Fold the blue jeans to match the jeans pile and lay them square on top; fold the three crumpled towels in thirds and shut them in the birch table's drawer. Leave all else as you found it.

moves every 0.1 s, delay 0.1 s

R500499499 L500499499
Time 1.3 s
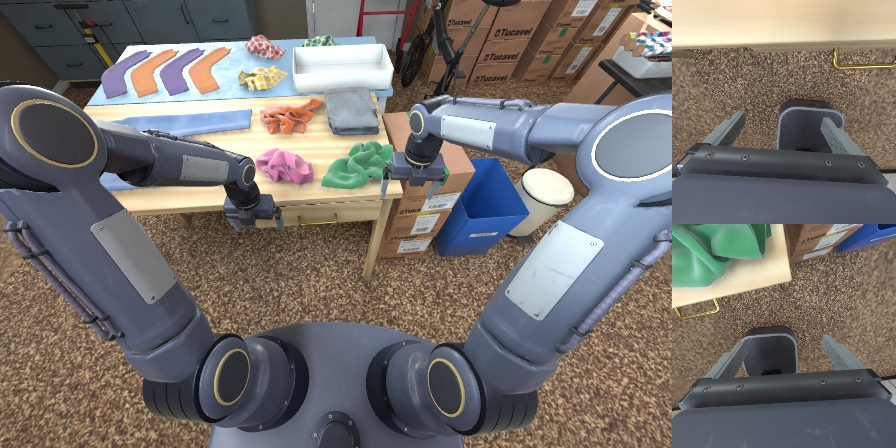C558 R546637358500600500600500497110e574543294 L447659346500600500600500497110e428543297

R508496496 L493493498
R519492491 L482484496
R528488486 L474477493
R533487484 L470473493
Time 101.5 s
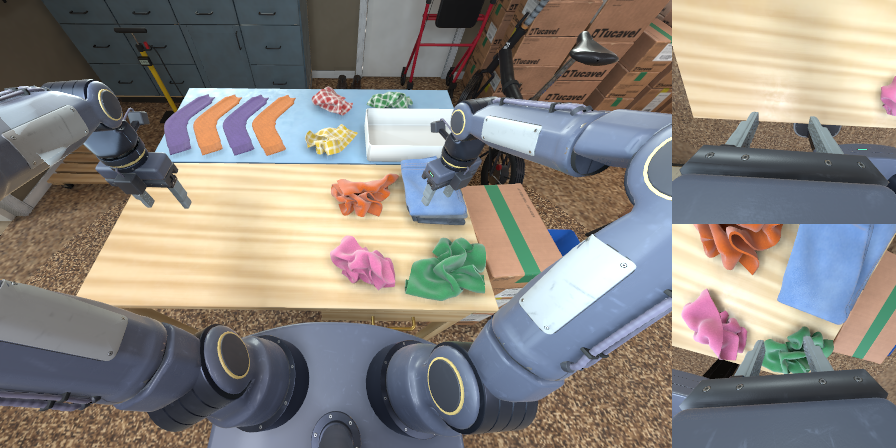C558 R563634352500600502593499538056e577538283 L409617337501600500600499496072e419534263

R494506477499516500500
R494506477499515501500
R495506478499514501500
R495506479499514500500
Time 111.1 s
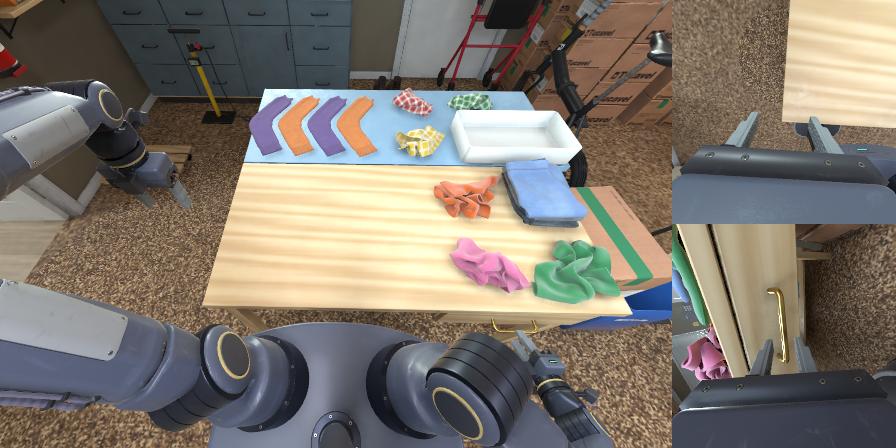C558 R628703284503550587498587450031e600619183 L409617337500600500600500496072e419535263

R500503505500500500497
R500502505500500500497
R500502505500500500497
R500502505500500500497
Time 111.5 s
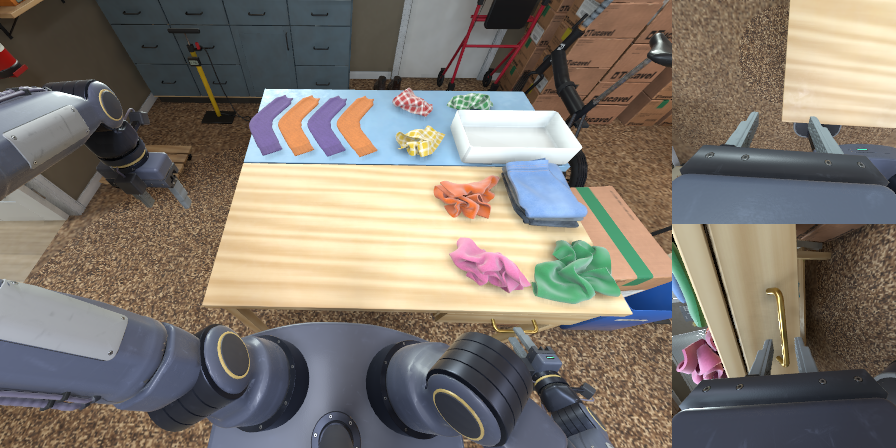C558 R628704286503550587498587450030e601621184 L409617337500600500600500496072e419535263

R500502504
R500502504
R500503505e505502504
R500503505e507501506
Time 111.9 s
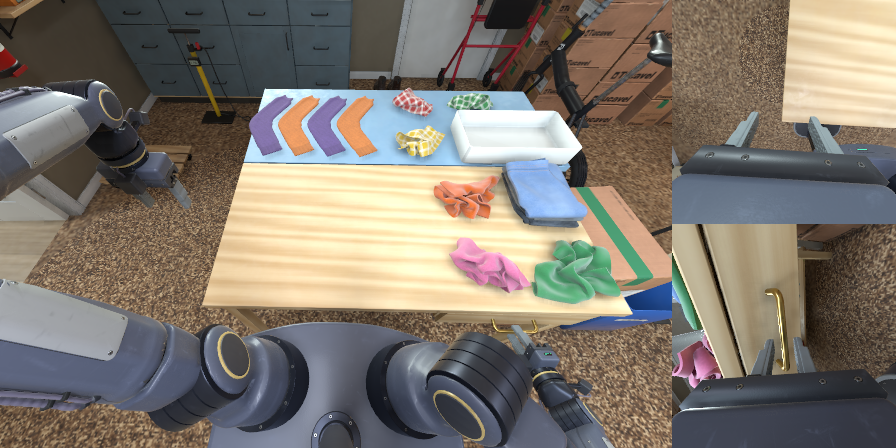C558 R628705288503550587498587450028e602622185 L409617337500600500600500496072e419535263

R500502505e505501504
R500502504e504500503
R500502504e505500504
R500502503
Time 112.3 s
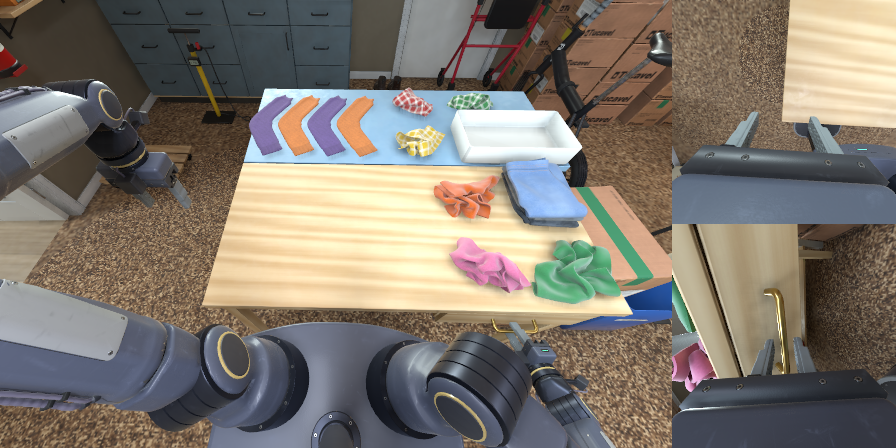C558 R628706290503550587498587450028e604623187 L409617337500600500600500496072e419535263

hold
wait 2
R500499500500500499473
hold
hold
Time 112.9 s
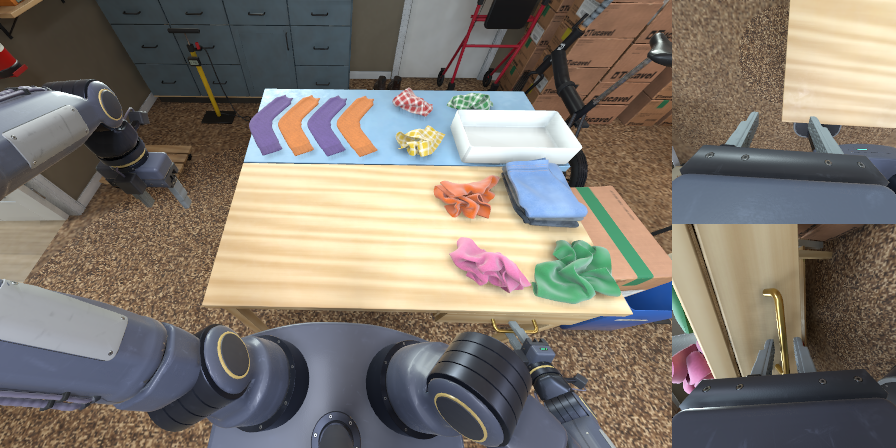C558 R628707291503550587498587450028e605623188 L409617337500600500600500496072e419535263

hold
hold
hold
hold
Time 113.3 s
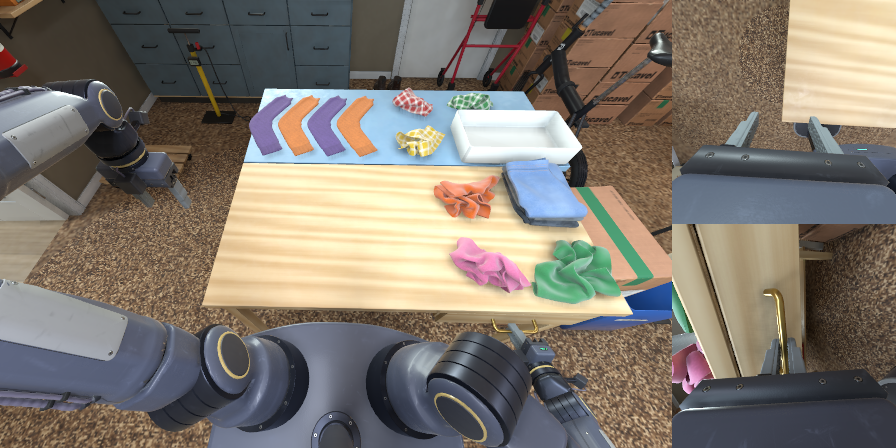C558 R628707291503550587499587450010e605623188 L409617337500600500600500496072e419535263

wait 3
R500499497
R499499491
R499499484
R499499481
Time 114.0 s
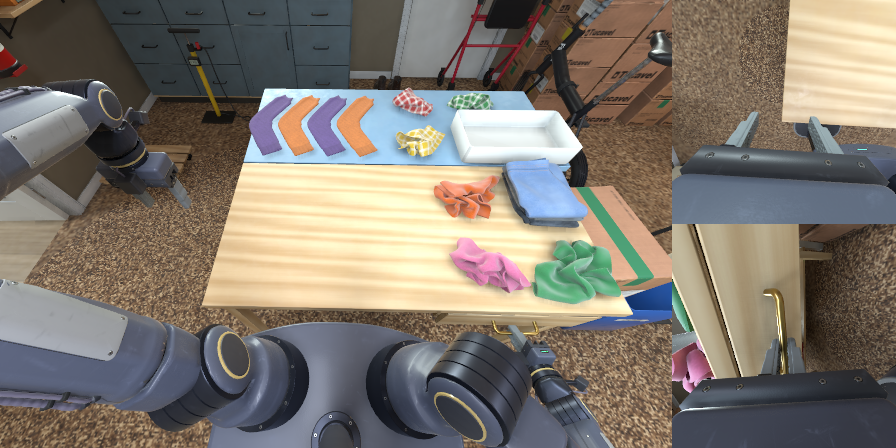C558 R628707289503550587499587450010e604623187 L409617337500600500600500496072e418535263

R499499480
R499499480500501501500
R499499480
R498499479
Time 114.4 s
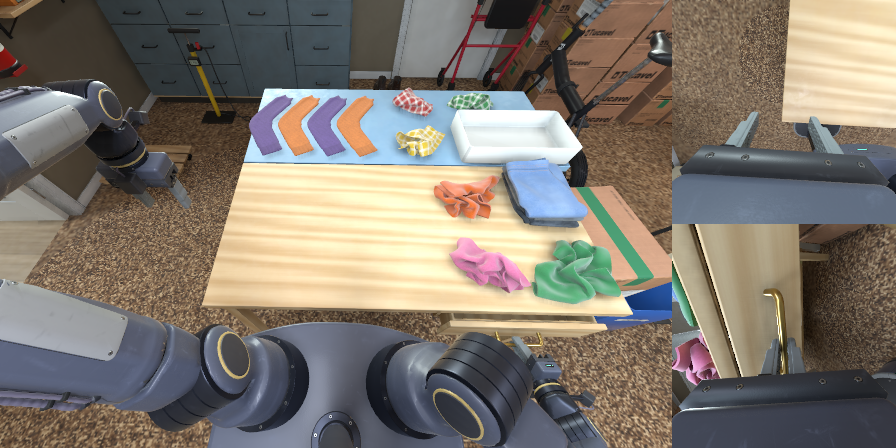C558 R628707282503550587499587450010e600620184 L409617337500600500600500496072e418535263

R498499478
R498499477
R498499478
R498499477
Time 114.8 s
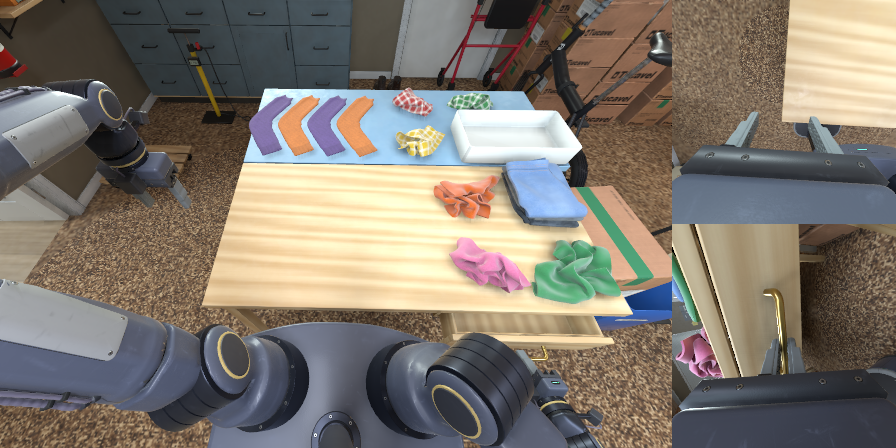C558 R628707272503550587499587450010e596618181 L409617337500600500600500496072e418535263

R498499477
R497499476
R497499476
R497499477
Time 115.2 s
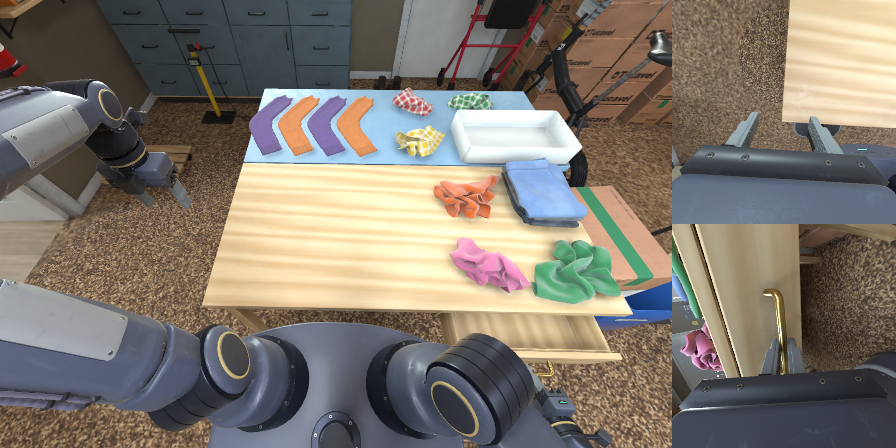C558 R627707263503550587499587450010e592615179 L409617337500600500600500496072e418535263

R497499478
R497499478
R497499479
R497499479
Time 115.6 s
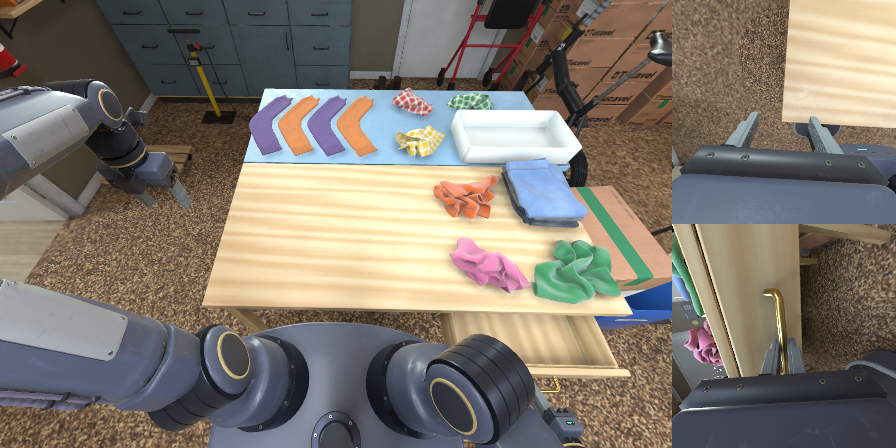C558 R627707254503550587499587450010e589614177 L409617337500600500600500496072e418535263

R497499480
R496499481
R496499482
R496499483
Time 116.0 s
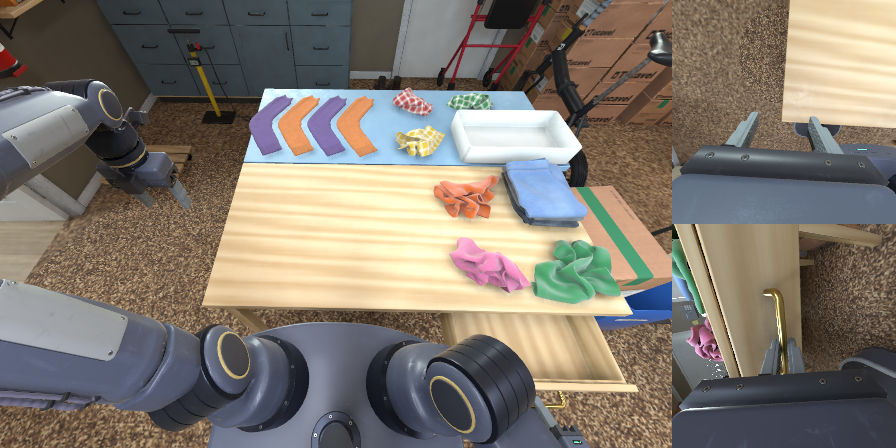C558 R627707245503550587499587450010e586613175 L409617337500600500600500496072e418535263

R496499487
R496499492
hold
hold
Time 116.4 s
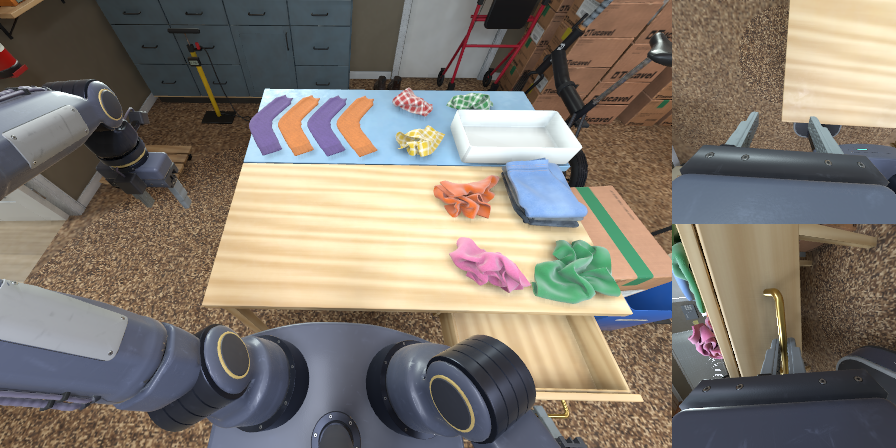C558 R627707241503550587499587450010e584612175 L409617337500600500600500496072e418535263

hold
R496499498
R496499496
R496499494
R496499493
R496499493
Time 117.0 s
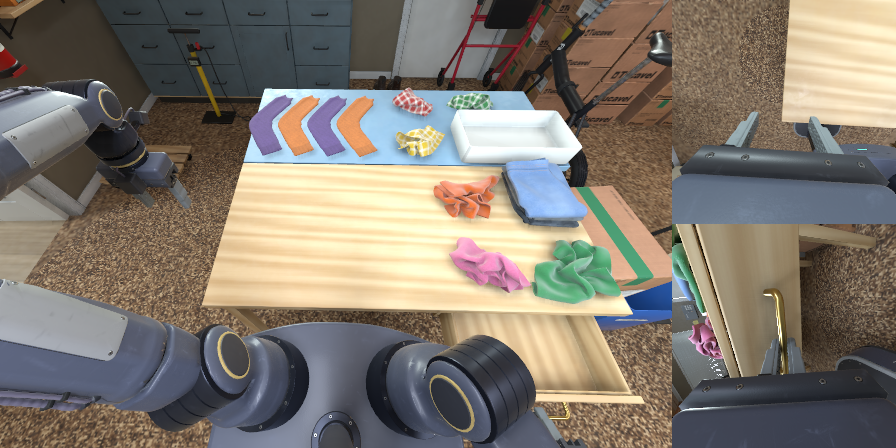C558 R627707240503550587499587450010e584612174 L409617337500600500600500496072e418535263

R496499493
R496499493
R496499493500500502500
R496499493
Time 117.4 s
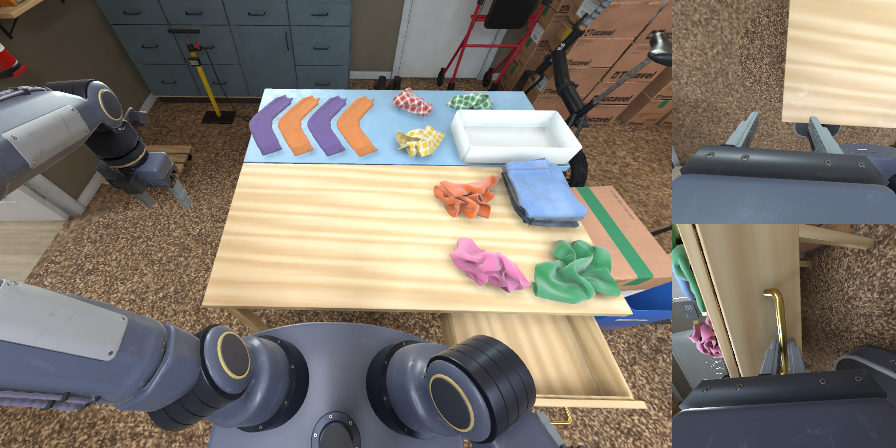C558 R627707238503550587499587450010e583612174 L409617337500600500600500496072e418535263

R496499493
R496499493
R496499493
R496499493
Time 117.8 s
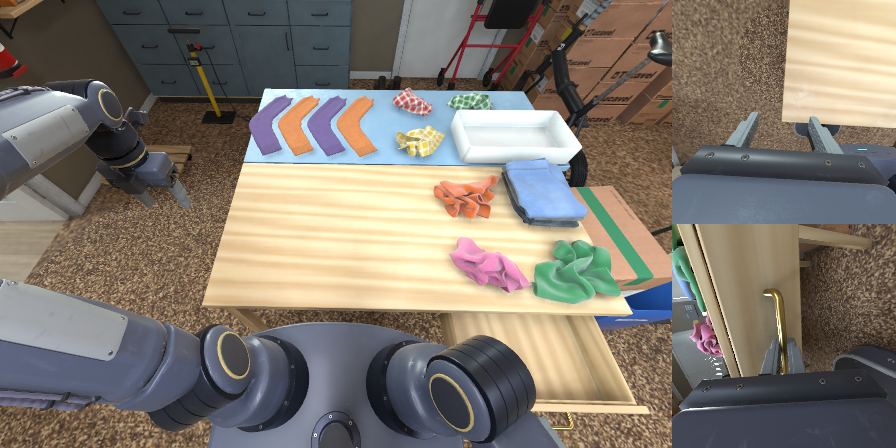C558 R627707236503550587499587450010e583612174 L409617337500600500600500496072e418535263

R496499492
R496499492
R496499493
R497499493
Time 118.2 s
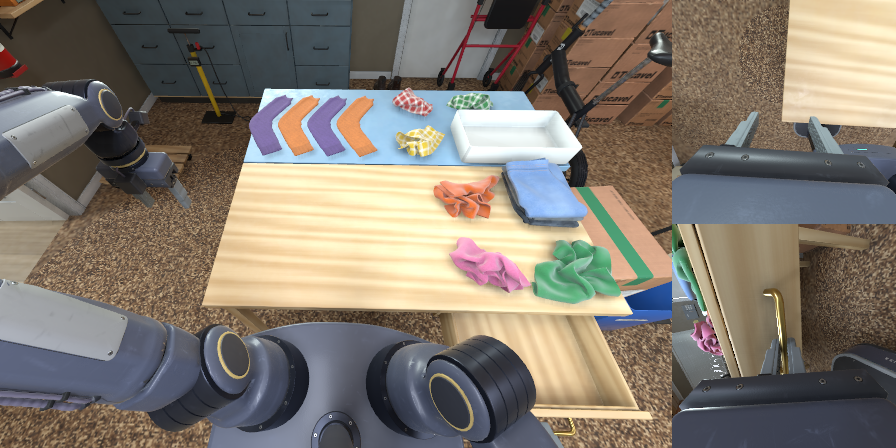C558 R627707233503550587499587450010e582612174 L409617337500600500600500496072e418535263

R497499493
R497499493
R497499492
R497499492
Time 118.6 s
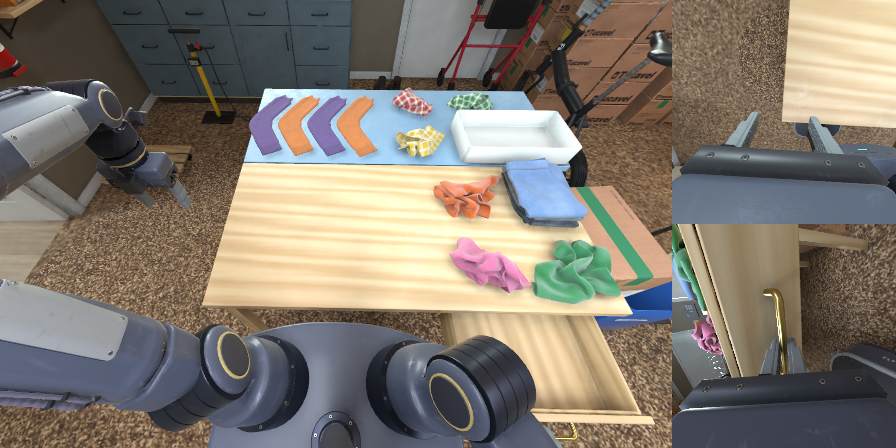C558 R627707230503550587499587450010e582612174 L409617337500600500600500496072e418535263

R497499493
R497499493
R497499493
R497499492
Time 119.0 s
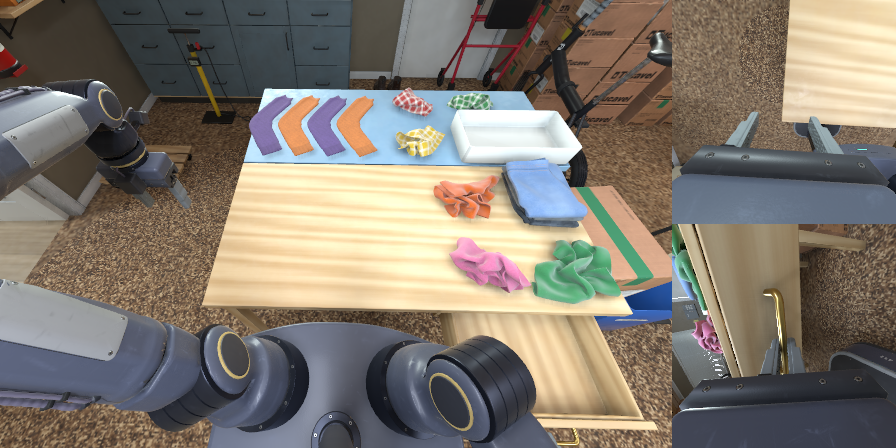C558 R627707228503550587499587450010e581613173 L409617337500600500600500496072e418535263

R497499492
R497499493
R497499493
R497499493
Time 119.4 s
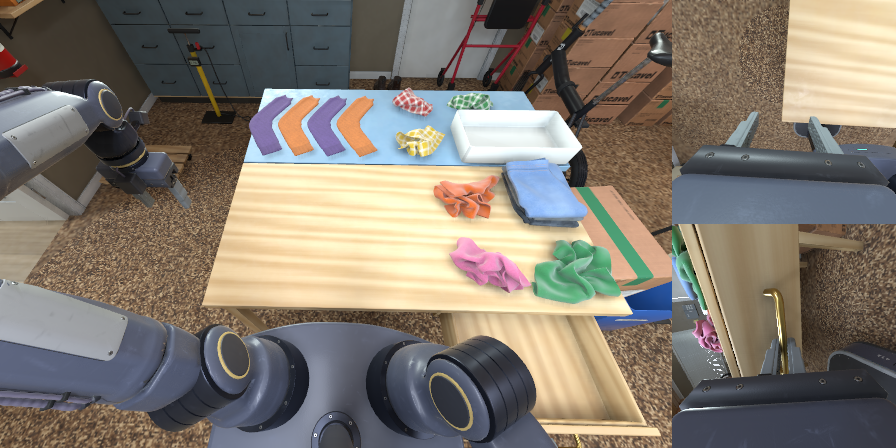C558 R627707225503550587499587450010e581613173 L409617337500600500600500496072e418535263

R497499493
R497499493
R497499493
R497499493
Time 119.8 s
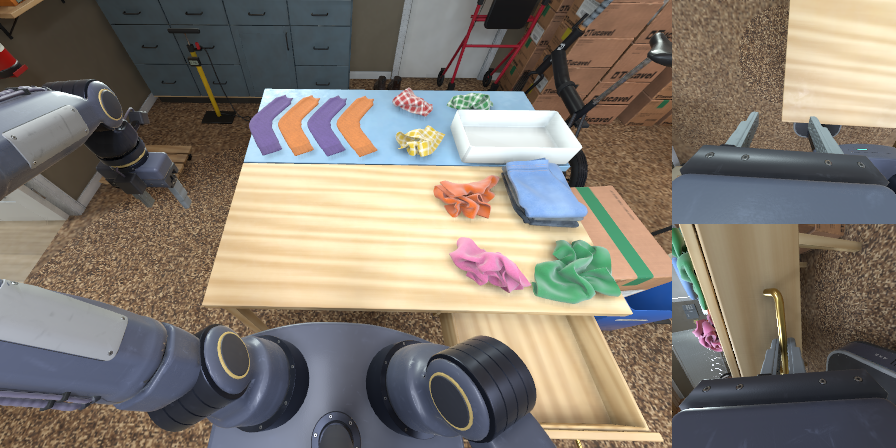C558 R627707223503550587499587450010e580613173 L409617337500600500600500496072e418535263

R497499493
R497499492
R497499492
R497499493e503496501
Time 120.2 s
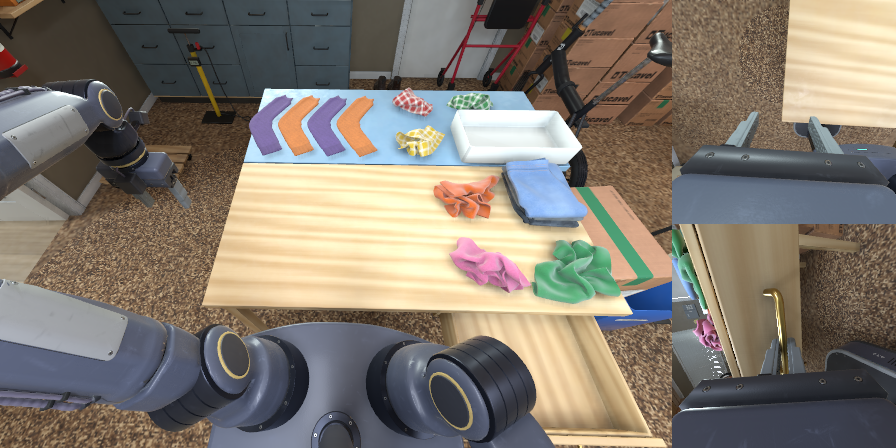C558 R627707221503550587499587450010e580613173 L409617337500600500600500496072e418535263

R497499493e501497501
R497499493
R497499492
R499499500500500500500
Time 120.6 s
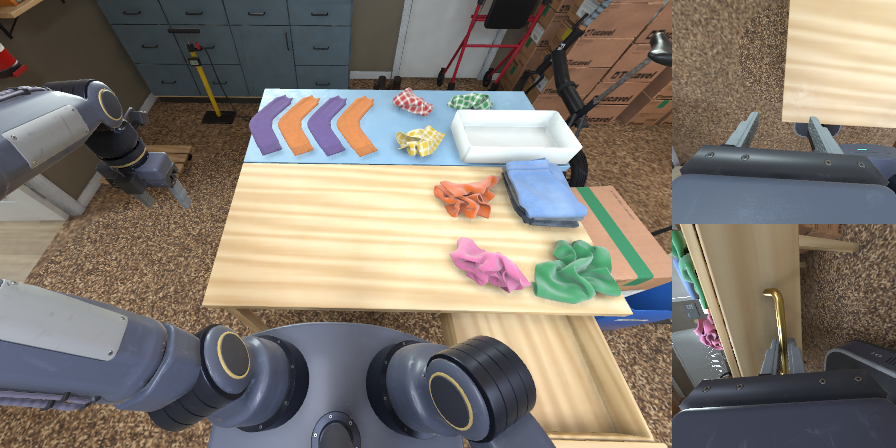C558 R626706218503549587499587451010e580613173 L409617337500600500600500496072e418534263

R498499500499500501500
hold
hold
hold
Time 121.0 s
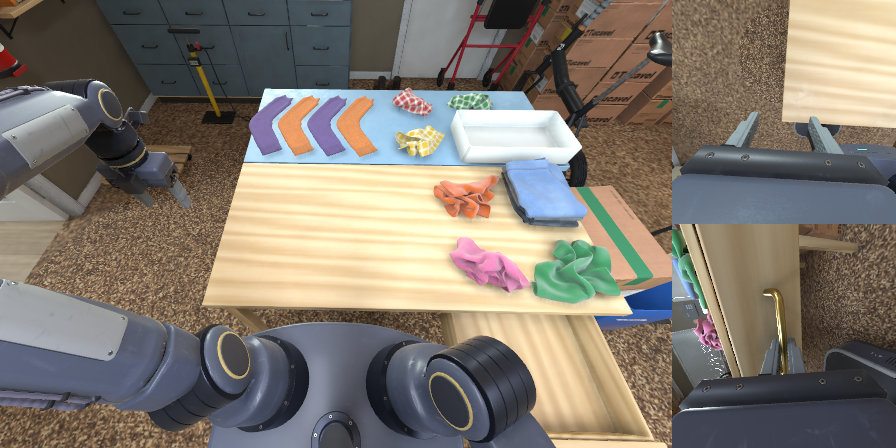C558 R627707219503550587499587450010e580613173 L409617337500600500600500496072e418534263

hold
R500499500500500500500
hold
hold
hold
R500499500500500500520
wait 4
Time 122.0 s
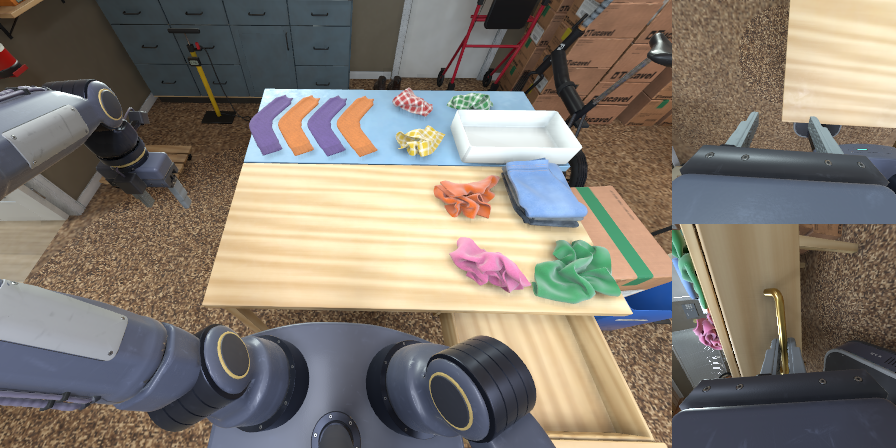C558 R627706219503550587499587450016e580613173 L409617337500600500600500496072e419535263

hold
hold
R499500501
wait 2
R499493485500501502500
R497485471499501502503
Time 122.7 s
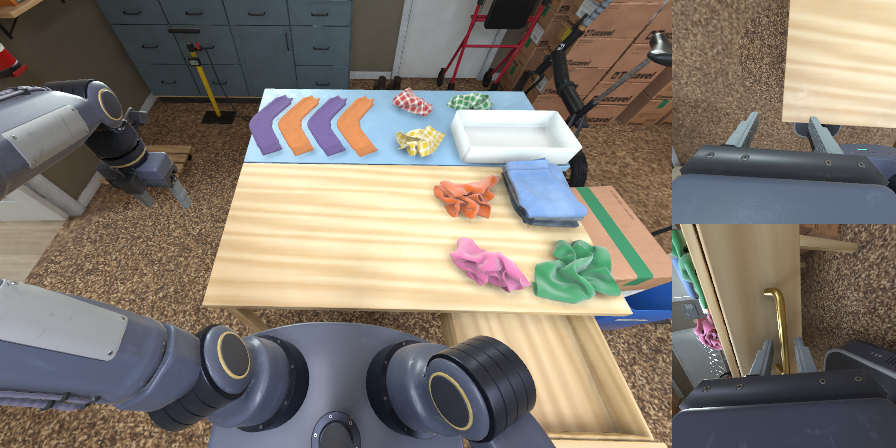C558 R627706219503550587499587450030e580613173 L409617337500600500600500496072e419535263

R497479477496500501500
R499473490493499499505
R500465498490498498500
R500460501488497497507e498443511
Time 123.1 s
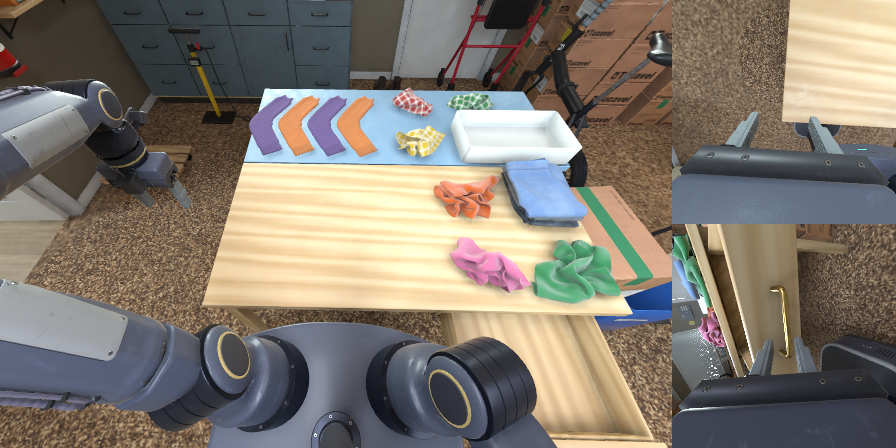C558 R626698210503555584498584445032e578604173 L409617337500600500600500496072e419535264

R500460503487496497500
R499462505487495497500
R499467509488493495500
R499471513489490493505
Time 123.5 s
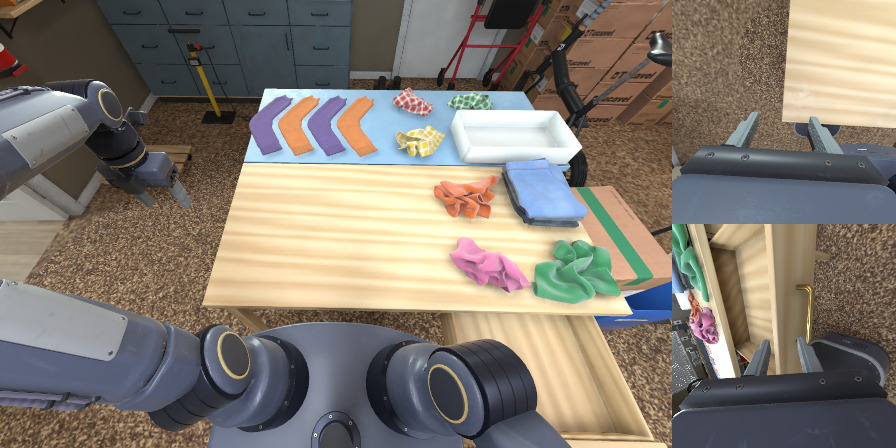C558 R626680211501570571505571430039e576579179 L409617337500600500600500496072e419535263

R500475519489488493500
R501476524489488493500
R502478530489488493500
R502480532489488493504
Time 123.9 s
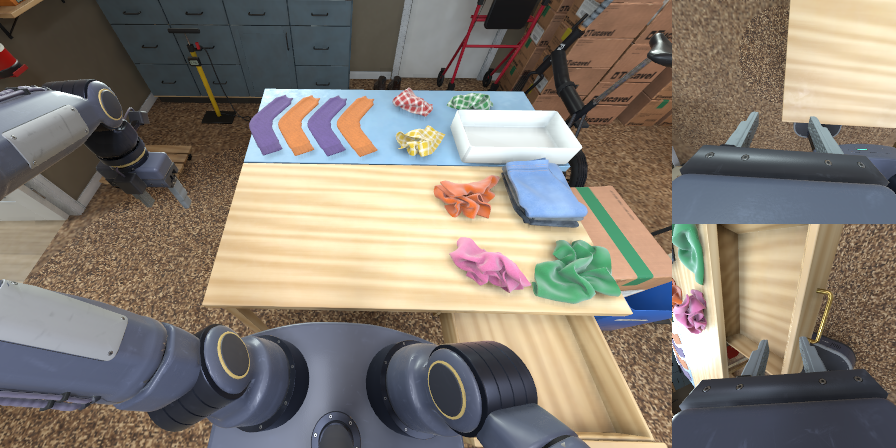C558 R626669219499582558524556421044e576561190 L409617337500600500600500496072e419534263

R502481534489488493500
R502482534489488493500e505469542
R502483534489488493500
R502484532490488494504
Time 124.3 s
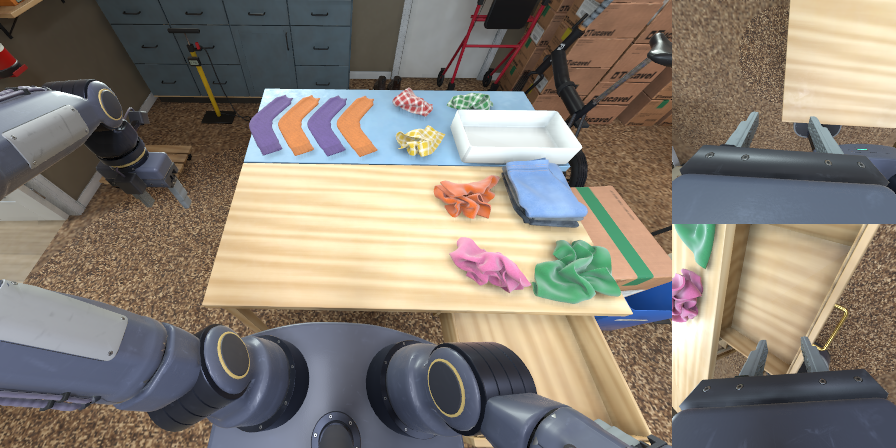C558 R627660233499591542544538419048e578547206 L409617337500600500600500496072e419534263

R501485529492487495500
R501486529494486496500
R501487529495485497500
R502488528496486497500
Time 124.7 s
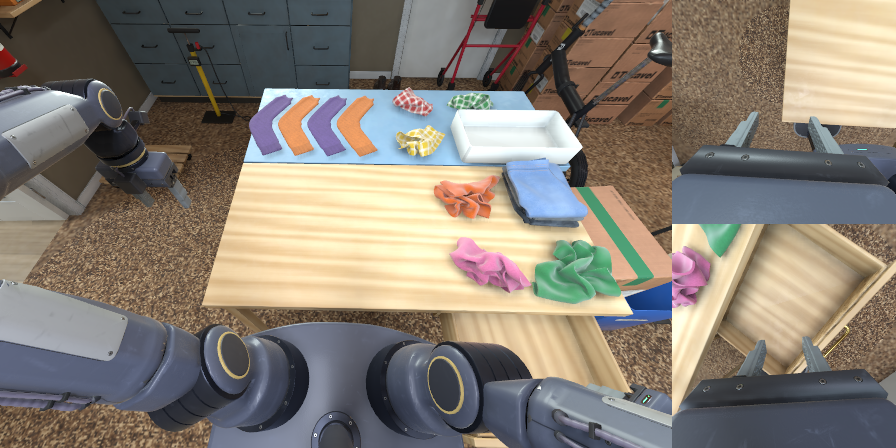C558 R627654247499596529563523426052e578538223 L409617337500600500600500496072e419534263

R501489527496487497500
R501490526495487497503
R501491525495488497500
R501492523496489497500
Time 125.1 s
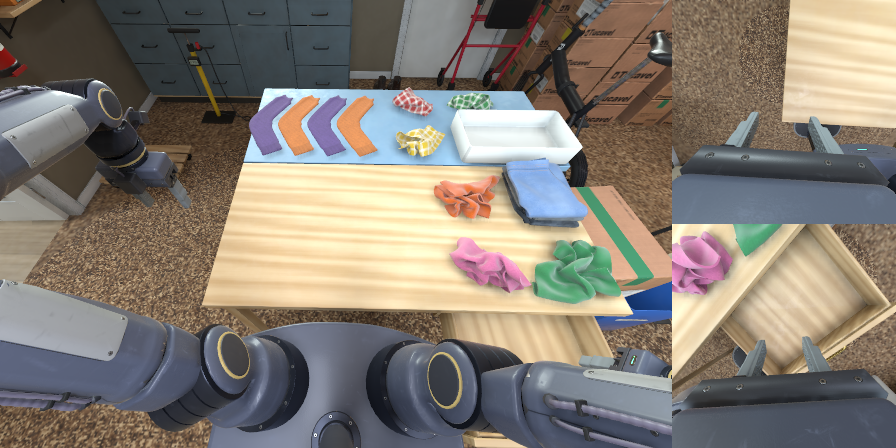C558 R628649258498597522576516437052e578534234 L409617337500600500600500496072e419534263

R501495514498493498500
hold
hold
hold
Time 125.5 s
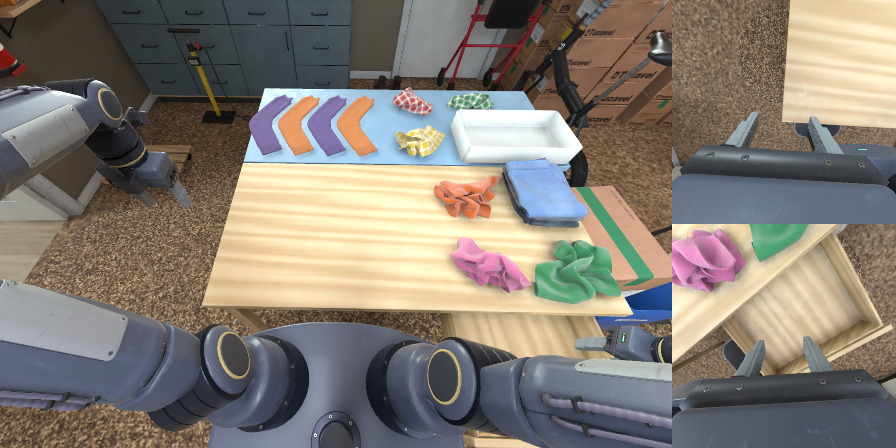C558 R629647266499599517584510447055e577534237 L409617337500600500600500496072e419534263

hold
hold
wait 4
R500502510501495499500
R500504522502490497500
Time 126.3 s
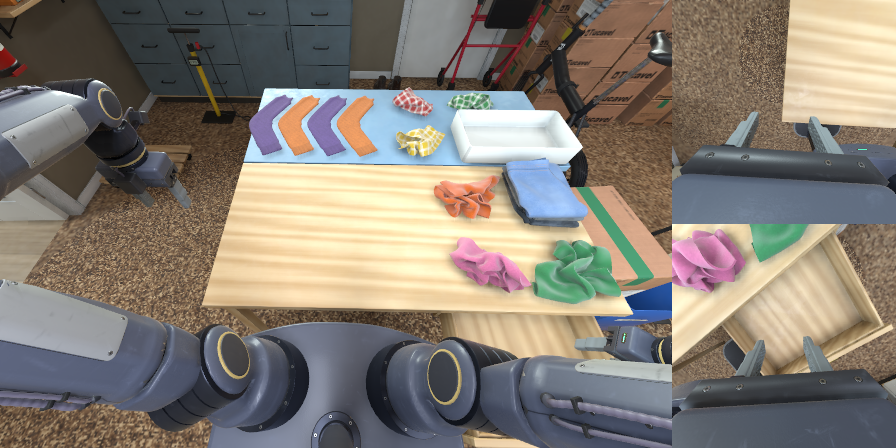C558 R629647266499599517584510447055e577534237 L409617337500600500600500496072e419534263

R500505529502487496500
R500505531502486496500
R501505532503486496500
R501505533503485496500e500500549
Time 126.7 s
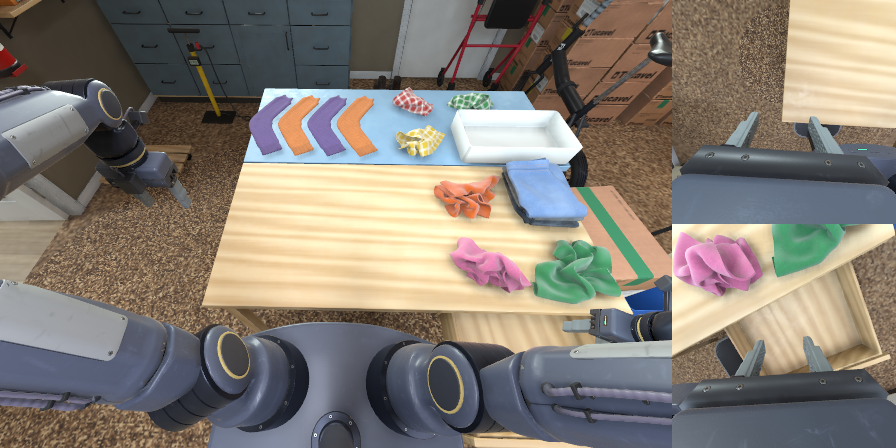C558 R628649277500598520593507464055e580533247 L409617337500600500600500496072e419534263

R501505533503485496500
R500505531503486497500
R499505529503487497500
R499504525503488497500
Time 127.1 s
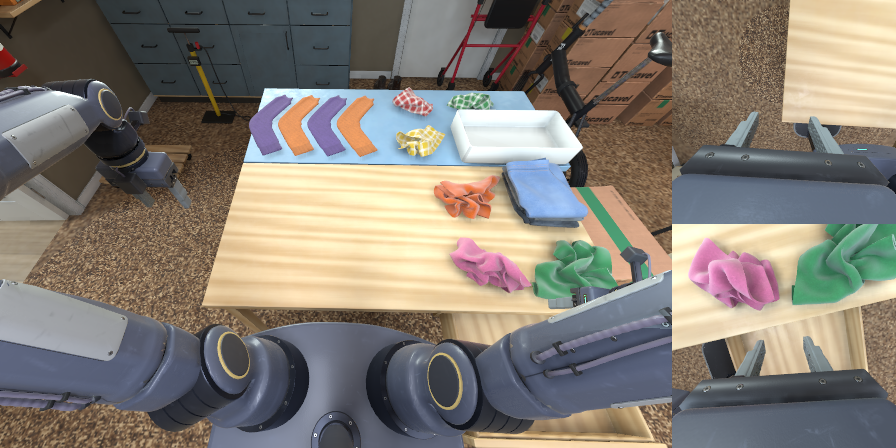C558 R629651290501597523598503483055e581534264 L409617337500600500600500496072e419534263

R499502514502493498500
R500500504
hold
hold
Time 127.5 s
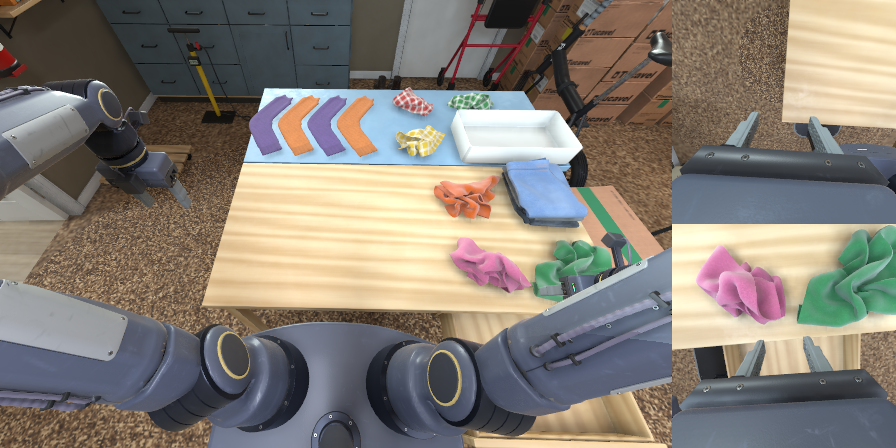C558 R629653299501597526600500497055e582536268 L409617337500600500600500496072e419534263

R501502497503504503500
R501505496505507506496
R502505496506509507500
R502505497507509507493
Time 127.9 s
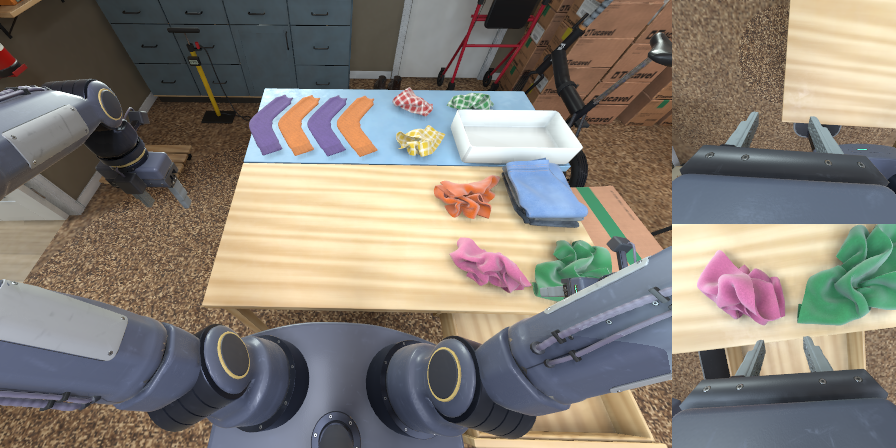C558 R629654299498595530600505492055e584537270 L409617337501600500600499496072e419534263

R501506497508509508500
R501506497508510509500
R502506498507511509500
R502505498508511509495
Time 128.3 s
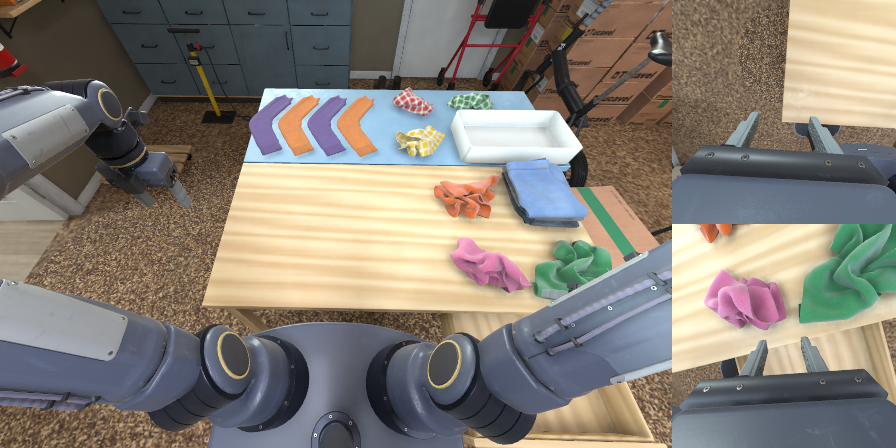C558 R630657298491591541596519478048e589540273 L409617337501600500600499496072e419534263

R501505499509511509500
R501505499509511509500
R501504500508511510500
R500503501507510511500
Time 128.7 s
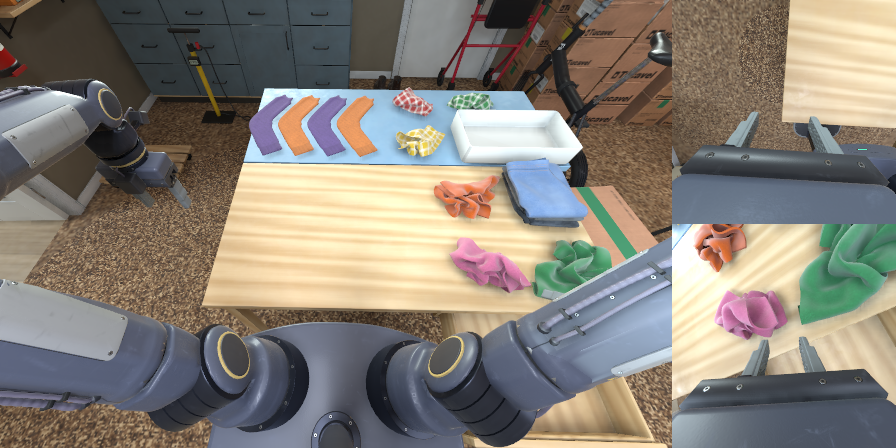C558 R630659298488584552588533467043e596545276 L409617337501600500600499496072e419535263

R498503501506509513500
R497504501504507515497
R498503502503506515500
R498503503503506516500
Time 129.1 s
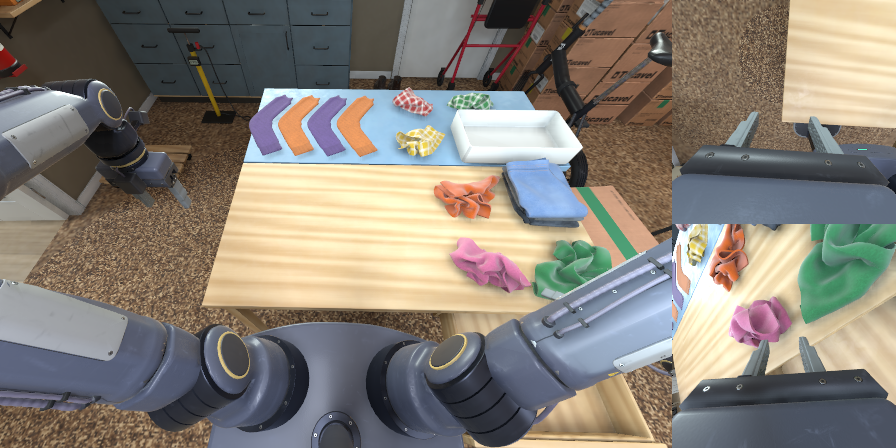C558 R630661298480575563573554459043e603552278 L409617337501600500600499496072e419535263

R498502504503506515500e514518509
R498502504503506514500
R498502505503506515500
R499501505503505514500
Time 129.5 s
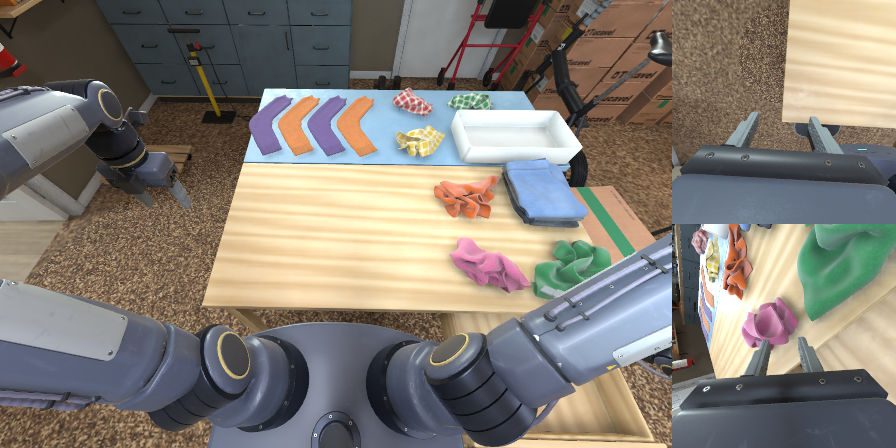C558 R630663300469566568554571455040e609559282 L409617337500600500600500496072e419535263

R499500506503505513500
R499500506503505513500
R499500505503505512500
R499500505502504510500
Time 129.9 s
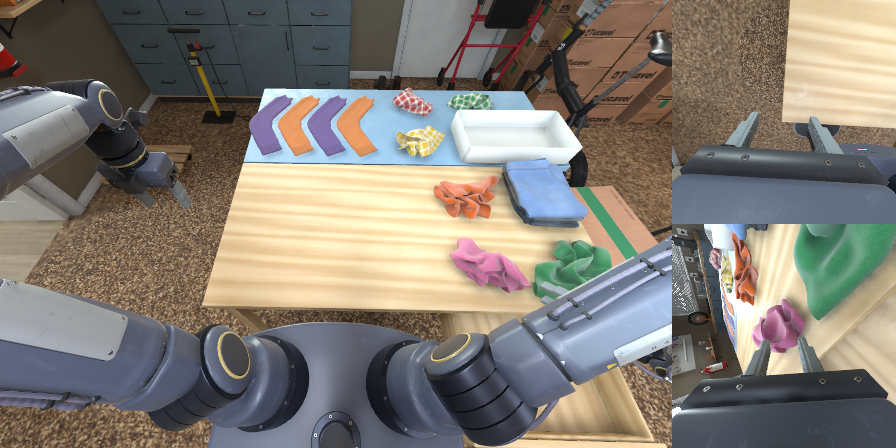C558 R629663303462556574534583455040e614566282 L409617337500600500600500496072e419535263

R499499503501503506500
R499499500501501502500
hold
hold
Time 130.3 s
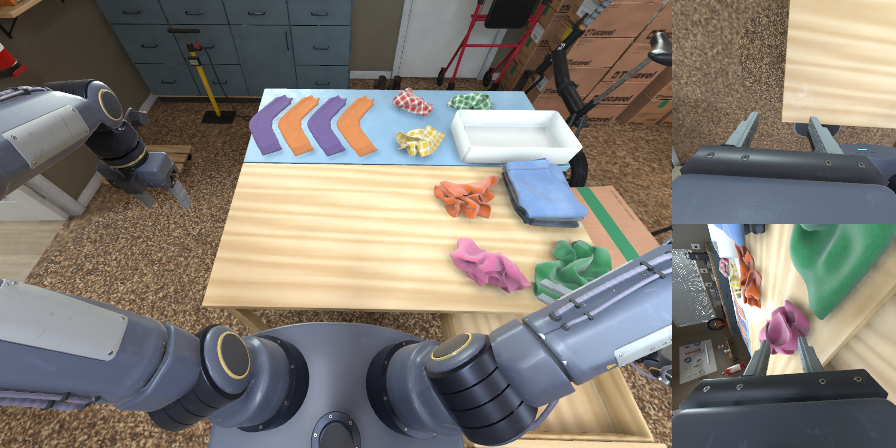C558 R629664305460550577523586456040e616569282 L409617337500600500600500496072e418535263

R498502504
R496505508
R494506511
R494507511
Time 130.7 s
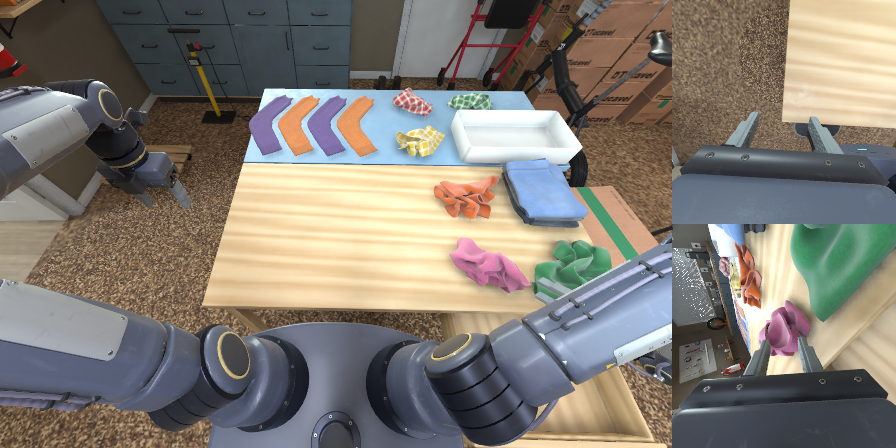C558 R628665307460550577524587456040e616569283 L409617337500600500600500496072e418535263

R494507511
R494506511
R494506511
R494505509
